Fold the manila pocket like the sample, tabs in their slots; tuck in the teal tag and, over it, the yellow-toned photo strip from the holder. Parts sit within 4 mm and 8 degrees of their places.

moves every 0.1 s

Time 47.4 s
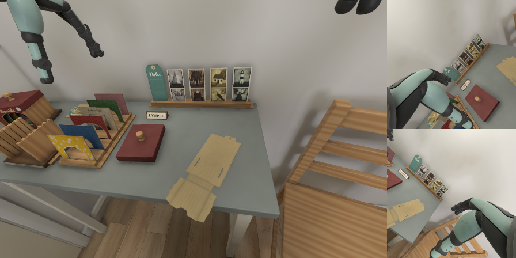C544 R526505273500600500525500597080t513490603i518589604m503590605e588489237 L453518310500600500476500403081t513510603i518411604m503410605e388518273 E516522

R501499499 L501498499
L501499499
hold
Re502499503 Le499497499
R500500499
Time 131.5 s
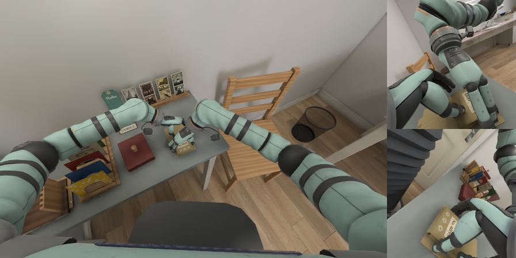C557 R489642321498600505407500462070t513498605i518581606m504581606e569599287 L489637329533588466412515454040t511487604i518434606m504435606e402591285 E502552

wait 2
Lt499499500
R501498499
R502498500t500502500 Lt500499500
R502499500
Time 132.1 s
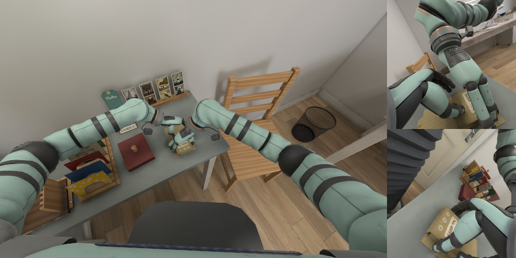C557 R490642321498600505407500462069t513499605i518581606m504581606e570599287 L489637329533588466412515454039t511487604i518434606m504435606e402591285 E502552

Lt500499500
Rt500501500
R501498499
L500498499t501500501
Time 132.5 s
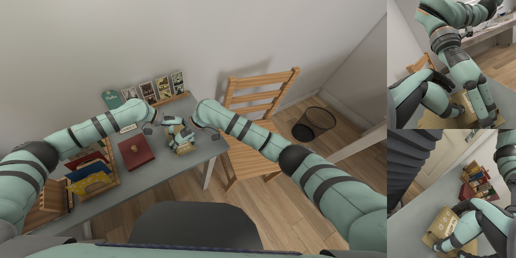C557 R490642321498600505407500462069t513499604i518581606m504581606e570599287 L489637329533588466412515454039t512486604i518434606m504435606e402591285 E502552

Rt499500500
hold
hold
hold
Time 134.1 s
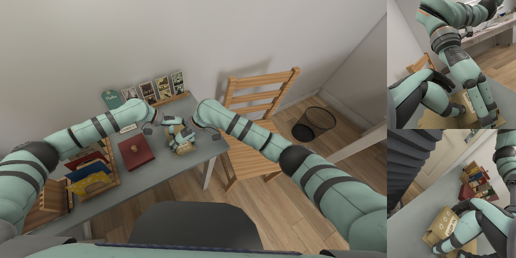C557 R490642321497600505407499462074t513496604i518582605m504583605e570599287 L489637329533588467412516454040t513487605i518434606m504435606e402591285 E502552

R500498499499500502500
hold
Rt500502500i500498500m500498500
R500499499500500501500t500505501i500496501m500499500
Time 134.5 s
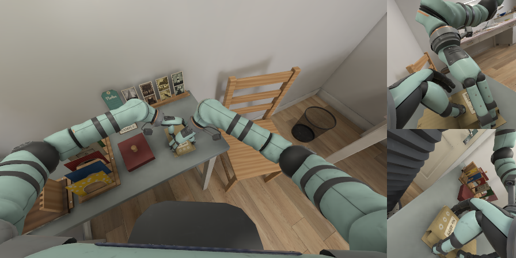C557 R490642321495600504407497462072t513497604i518581605m504582605e570600287 L489637329533588467412516454040t513487605i518434606m504435606e402591285 E502552

Rt500510501i499494501m500498500 Lt500500499
R500499499499500502500t500511501i499494501m500497500
Rt500511501i500493501m500496500
R500499498t500511501i500491501m500495500
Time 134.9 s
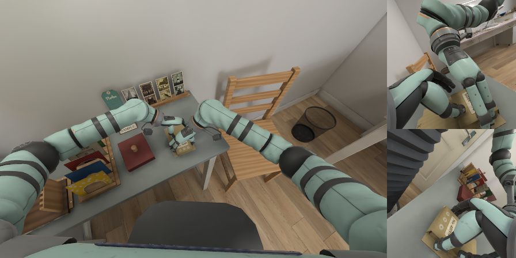C557 R490642321493600503408495462065t512501605i518579606m504580605e570600286 L489637329533588467412516454039t513487604i518434606m504435606e402591285 E502552

Rt501511500i500491500
R500499499m500496500 Lt500500501
hold
Rt500508500i500494500
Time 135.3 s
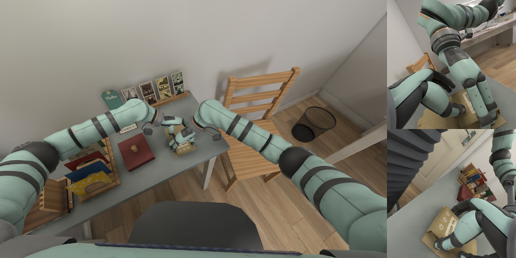C557 R489642321493600503408495462063t513502605i518578605m504579605e570600286 L489637329533588467412516454039t513487605i518434606m504435606e402591285 E502552

Rt500505500i500496500m500499500 Lt500501500
Rt500503500i500497500
Rt500501500i500498500m499500500
Rt500501500i500499500m499500500
Rt500501500m500499500
R501498499t500501500i500500501m501500500
R501498499500500499500t500499500i500501500m501501500
Ri500502500m500502500
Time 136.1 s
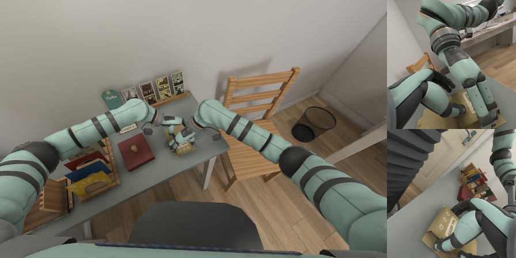C557 R490642321494600503408495462066t513501604i518580605m504580605e570600286 L489637329533588466412516454039t513487605i518434606m504435606e402591285 E502552

R501498499501500499500t500499500i500501500
hold
Rt500499500m500499500 Lt499501500
Rt500498500
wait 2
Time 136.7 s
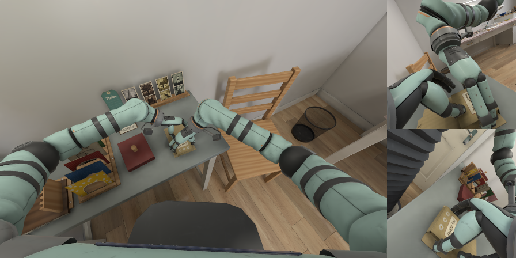C557 R490642321495600504408496462070t512499604i518581605m504581605e570600287 L489637329533588466412516454040t513487605i518434606m504435606e402591285 E502552

hold
R500499499 L500498499
R499499499
hold
R499498499 L501497499
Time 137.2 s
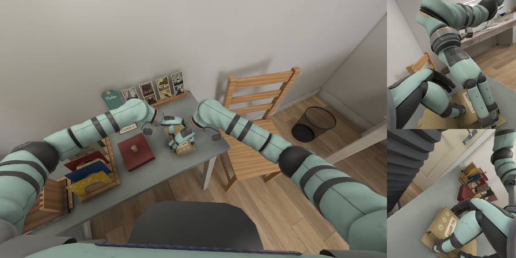C557 R489642321495600504408496462069t512498604i518581605m504580605e570600287 L489637329533588467412516454040t512487605i518434606m504435606e402591285 E502552

Lt500499500
Ri500499500
hold
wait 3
L500500499
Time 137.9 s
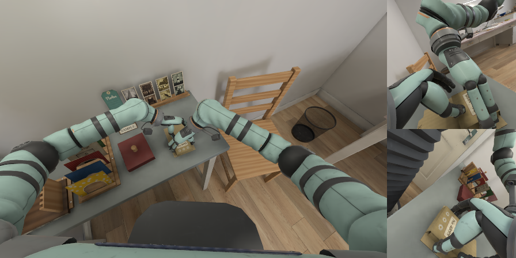C557 R489642321495600504408496462069t512498604i518580605m504580605e570600287 L489637329533588467412516454040t512487605i518434606m504435606e402591285 E502552

hold
L501500499
hold
L501500499
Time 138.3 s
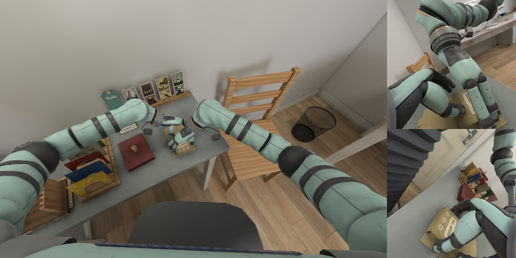C557 R489642321495600504408496462069t512498604i518580605m504580605e570600287 L489638329533588467412516454039t513487605i518434606m504435606e402591285 E502552

hold
hold
Lt500501500
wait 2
Rt500495500i500505500m500505500 L499486499
L497473499502499501500t500503500i500498500m500497500
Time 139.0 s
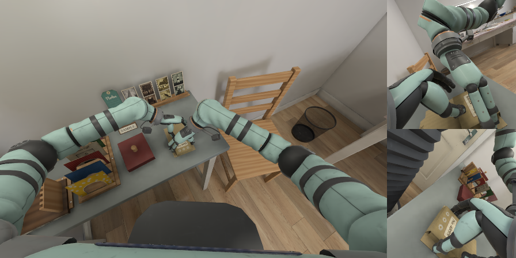C557 R489642320495600504408496462074t512496604i518583605m504583605e570600287 L488634329533589467412515454040t513487605i518434606m504435606e401590285 E502552

L490471501507499504500t500508500i500492500m500492500
L482476504512499507500t500511500i500488500m500488500
R501499498500499499500 L478481505515499509500
R500498498500499498500 L478485505515499510500
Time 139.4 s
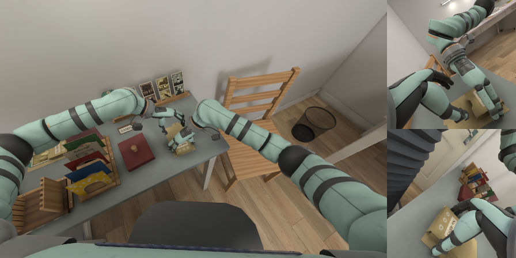C557 R489642320496600504408497461079t512493604i518585605m503585605e570599287 L480625332523596485412514455062t513497605i518423606m504424606e393581285 E502552

R500498499500499498500 L478487505515499509500
R500499499500499498500 L478487506515499509500
R502499494502498499500 L478487506514498510500
R505499489505496502500 L478487505514498510500
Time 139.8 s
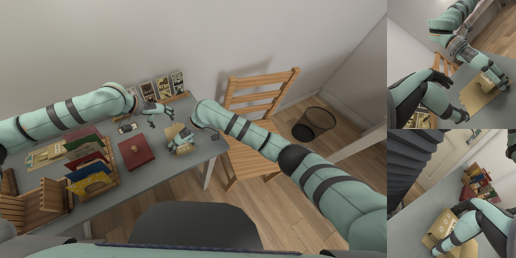C557 R490642319497600506409500459079t512493604i518585605m503585605e570599287 L469620336508599508411511456064t513499605i518422606m504423606e387574281 E502552

R509499483507494504500 L479488505515499509500
R511499478509493505500 L479488505515499509500
R510500478509493505500 L478489505515499510500
R509500481508494504500t500503500i500497500m500497500 L478490505515499510500
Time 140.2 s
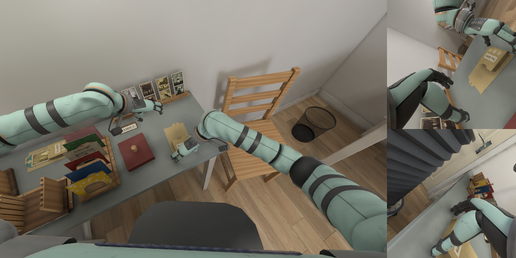C557 R493642311489598518414500450079t512493604i518585605m503585605e578604281 L458615340494595531410508457064t513499605i518422606m504423606e381570276 E502552

R506500487505496503500t500509500i500492500m500492500 L477492506515498509500
R504500493503497502500t500512500i500488500m500488500 L476492507515498509500
Rt500511500i500489500m500488500 L475494507515499510500
R500499500t500501500i499500500m500499500 L475496507515499510500
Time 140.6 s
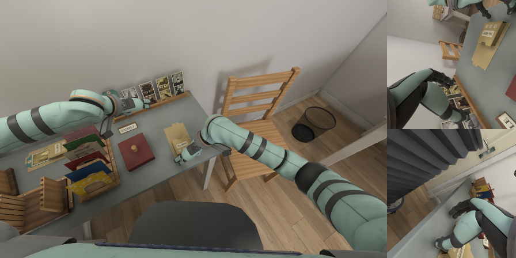C557 R494643309486597522415500447054t513505605i518572606m504573605e581605277 L447612344480584551410505457064t513499605i518422606m504423606e377568270 E502552

R499499501t500506500i500497500m500498500 L474498507515498509500
R500498501i500496500m500496500 L473500507515498509500
R500498501t500504500i500497500m500495500 L473501507515498510500
R500499501t500499500i500501500m500499500 L473501508515498510500
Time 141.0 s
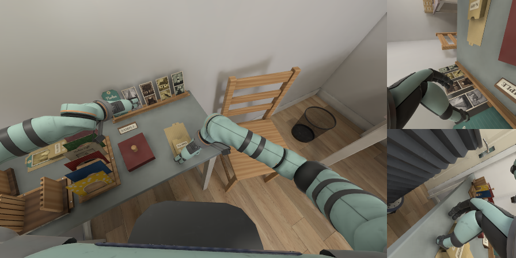C557 R494642310486597522415500447048t513509605i518570606m504570605e581605278 L434612348468566568411503455064t513499605i518422606m504423606e374570262 E502552

R500499501t500505500i500497500m500499500 L472501509515498510500
R500498501t500501500i500498500m500499500 L473501508515499509500
R500498501t500503500i500499500 L477500506513499508500
R500499501t500499500i500500499 L481500505511499507500
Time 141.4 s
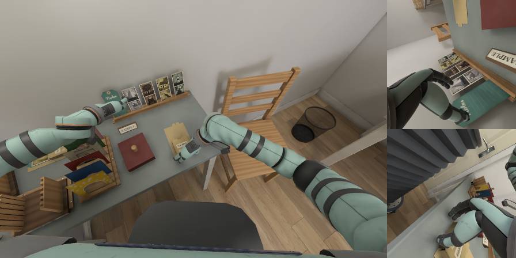C557 R494642310486597522415500447045t513511605i518569606m504569605e580605279 L422613352460547579411501454064t513499605i518422606m504423606e373574254 E502552

R500499502 L490500503507499504500
hold
hold
R501499500i500500501
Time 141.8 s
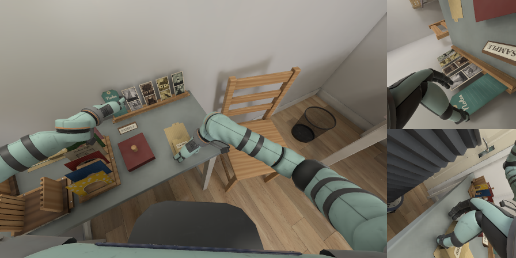C557 R493643311486597521415500447046t513510605i518569605m504569605e580605279 L421613353458543580411500454064t513499605i518422606m504423606e373577252 E502552

hold
hold
L497501507
L494505514
L493505515
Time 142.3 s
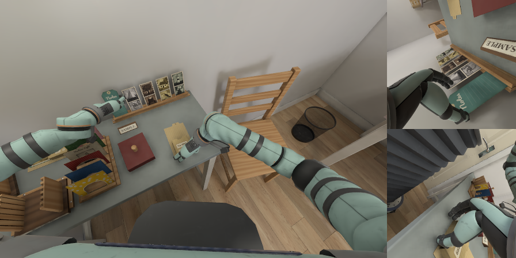C557 R493643311486597522415500447046t513510605i518569606m504569605e579605279 L419614356458543580411500454064t513499605i518422606m504423606e374578254 E502552

L494504513500500501500
L496503509
L498502505
L499501504
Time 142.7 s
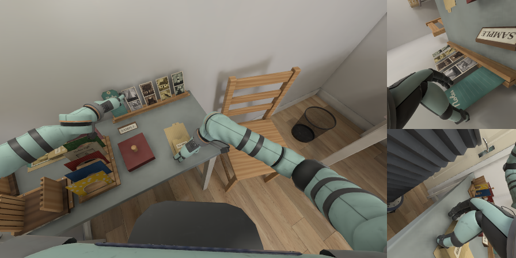C557 R493643311486597522415500447046t513510605i518569606m504569605e579605279 L417617361458542580411500454064t513499605i518422606m504423606e375579256 E502552

L498500504
L499500502
Lm500499499
L500499500
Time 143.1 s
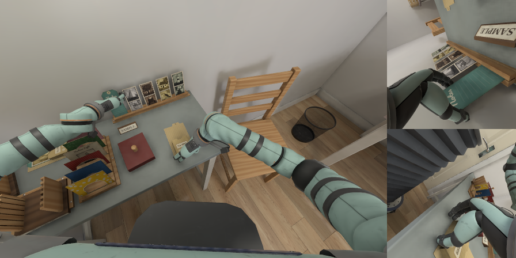C557 R493643311486597522415500447046t513510605i518569606m504569605e579605279 L416617362458542580411500454064t513499605i518422606m504423606e375579257 E502552

Lt500497500i500502500m500502500
Lt500492500i500507500m500508500
Lt500488500i500511500m500512500
L501498499t500489500i500511500m500511500
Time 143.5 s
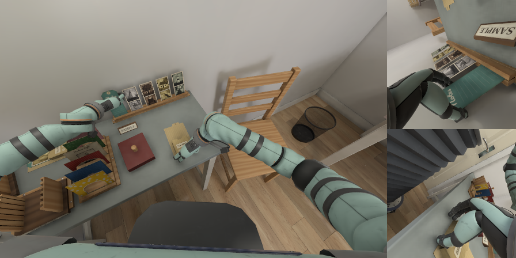C557 R493643311486597522415500447046t513510605i518569606m504569605e579605279 L416617362458542580411500454052t513493605i518427606m504429605e375579257 E502552

Lt500499500i500499500m500498500
hold
hold
Lt500497500i500503500m500502500
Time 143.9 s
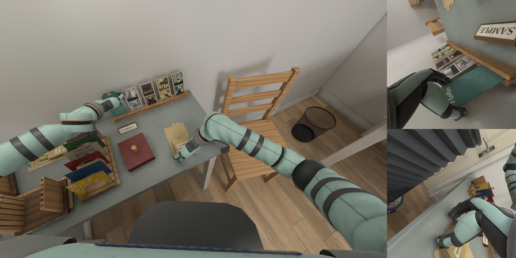C557 R493643311486597522415500447046t513510605i518569606m504569605e579605279 L416617362458542580411500454052t513492605i518427606m504428605e375579257 E502552

hold
hold
hold
L501484498t500497500
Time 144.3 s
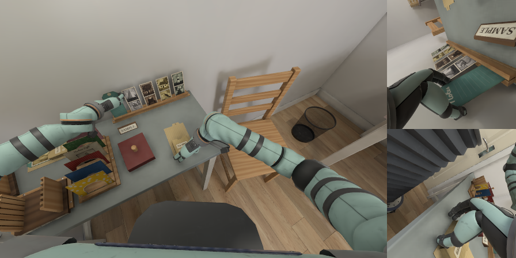C557 R493643311486597522415500447046t513510605i518569606m504569605e579605279 L416617362458542580411500454048t513490605i518428606m504431605e375579257 E502552

L503471496i500503500
L508466496498500499500t500496500m500501500
L514467497495501497500
L525479498490502495500i500503500
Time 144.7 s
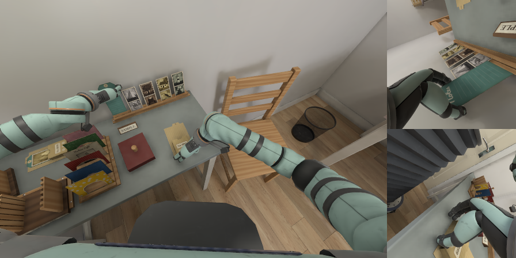C557 R493643311486597522415500447046t513510605i518569606m504569605e580605279 L419604361459546579411500454046t512489605i518429606m504432605e372568260 E502552

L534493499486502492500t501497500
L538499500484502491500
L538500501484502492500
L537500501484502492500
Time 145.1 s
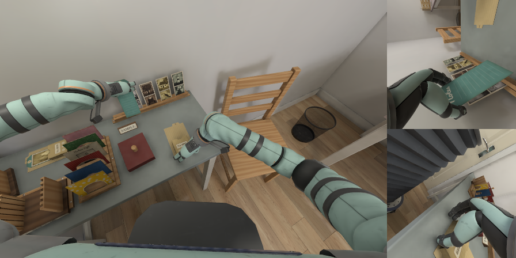C557 R493643311486597522415500447046t513510605i518569606m504569605e579605279 L435604361468567567410500456046t513489605i518429606m504432605e376563272 E502552

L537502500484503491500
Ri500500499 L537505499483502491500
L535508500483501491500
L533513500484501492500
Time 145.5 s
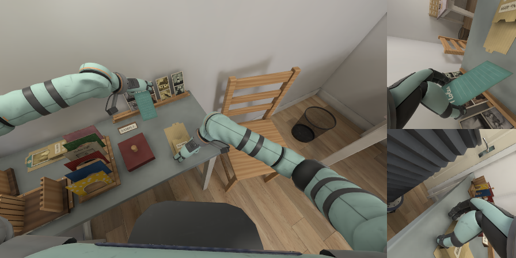C557 R493643311486597522415500447046t513510605i518568605m504569605e579605279 L451608361480585548409502458046t513489605i518429606m504432605e384563283 E502552

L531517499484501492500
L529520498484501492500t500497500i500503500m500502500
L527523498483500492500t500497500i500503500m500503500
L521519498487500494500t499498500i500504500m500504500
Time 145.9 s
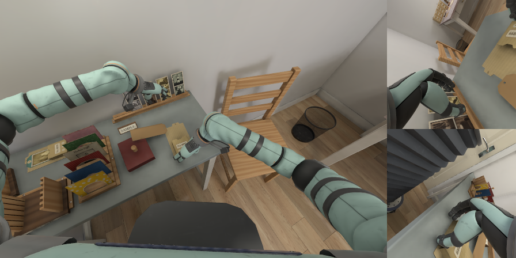C557 R493643311486597522415500447046t513510605i518569605m504569605e579605279 L464618360491597524409502459040t513486605i518433606m504434605e394567292 E502552

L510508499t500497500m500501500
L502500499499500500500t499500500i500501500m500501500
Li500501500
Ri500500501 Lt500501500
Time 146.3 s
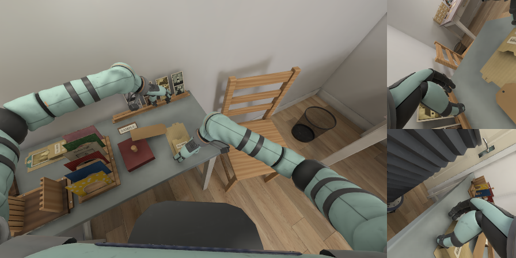C557 R493643311486597522415500447046t513510605i518569605m504569605e579605279 L466620360493598519409502459036t513484605i518435606m504436605e396569293 E502552

R501495499t500496500i500504501m500504500 L500496498499499499500t500505500i500497500m500497500
R501482498t500490500i500509501m500509500 L497489496495497495500t500510500i500491500m500491500
R500472499500502500500t500489500i500510500m500510500 L494482495492495491500t500515500i500486500m500486500
R495471501498508501500 L493479494491494490500m500488500
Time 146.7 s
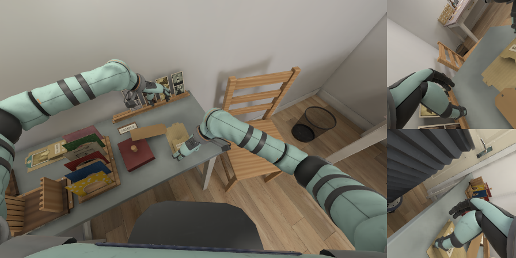C557 R493636311486597522415500448061t512503605i518577606m504577606e580602281 L465616359500599512411505454053t512493605i518428606m504428605e394567292 E502552

R491476505496514501500 L493480493491494490500
R490485507495516501500 L494481493490495489500
R489492509495517502500 L494483494490495489500
R489496509496518502500 L495485495490494490500
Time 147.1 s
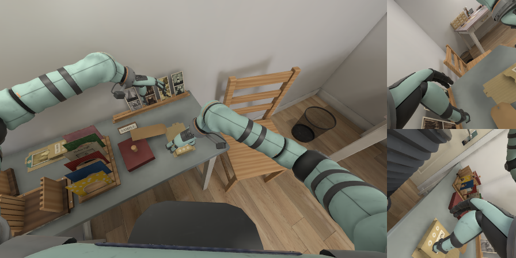C557 R489629314489598518405495469068t512499605i518580606m504580605e578601284 L463609356515599498417512446066t512500605i518422606m504421605e390564289 E502552

R489497508496517501500 L495486494490494490500
R489497508496517501500e487506498 L495487494491494489500
R489497509496517501500 L495489495491494490500
R489497509496517502500 L496490495490494490500
